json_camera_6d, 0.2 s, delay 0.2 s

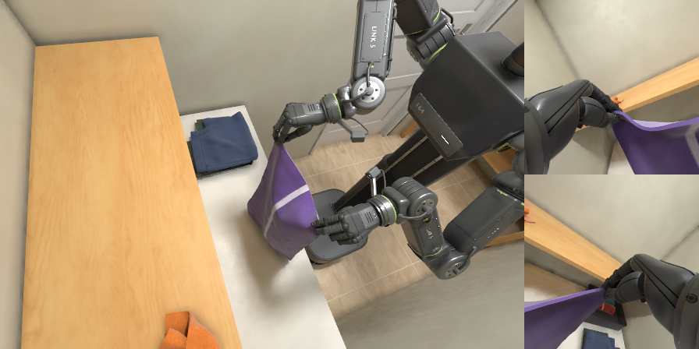R 43 -80 578, -53 51 68, -84 -18 -52, 0, tips 10 32 105, 20 40 105, 6 43 107, -8 36 47, -18 35 43. L 118 112 523, -76 38 52, 53 -9 84, 0, tips 12 -34 105, 21 -41 105, 5 -41 105, -8 -36 47, -18 -35 42. Base. Camera 980, 14 -47 -87
{"right": {"position": [0.043, -0.080, 0.578], "rotation": [0.140, 0.840, -0.524, -0.837, -0.182, -0.516], "gripper": 0.000, "thumb": [0.010, 0.032, 0.105], "index": [0.020, 0.040, 0.105], "middle": [0.006, 0.043, 0.107], "ring": [-0.008, 0.036, 0.047], "little": [-0.018, 0.035, 0.043]}, "left": {"position": [0.118, 0.112, 0.523], "rotation": [-0.366, -0.920, 0.139, 0.534, -0.085, 0.841], "gripper": 0.000, "thumb": [0.012, -0.034, 0.105], "index": [0.021, -0.041, 0.105], "middle": [0.005, -0.041, 0.105], "ring": [-0.008, -0.036, 0.047], "little": [-0.018, -0.035, 0.042]}, "base": [0.000, 0.000, 0.000]}

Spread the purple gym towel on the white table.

{"right": {"position": [0.033, -0.084, 0.585], "rotation": [0.347, 0.810, -0.473, -0.699, -0.113, -0.706], "gripper": 0.000, "thumb": [0.020, 0.077, 0.075], "index": [0.013, 0.020, 0.094], "middle": [0.002, 0.019, 0.090], "ring": [-0.008, 0.035, 0.047], "little": [-0.018, 0.035, 0.043]}, "left": {"position": [0.107, 0.106, 0.503], "rotation": [-0.291, -0.905, 0.312, 0.591, 0.086, 0.802], "gripper": 0.000, "thumb": [0.020, -0.077, 0.075], "index": [0.011, -0.020, 0.092], "middle": [0.002, -0.020, 0.090], "ring": [-0.008, -0.035, 0.047], "little": [-0.018, -0.034, 0.043]}, "base": [0.000, 0.000, 0.000]}
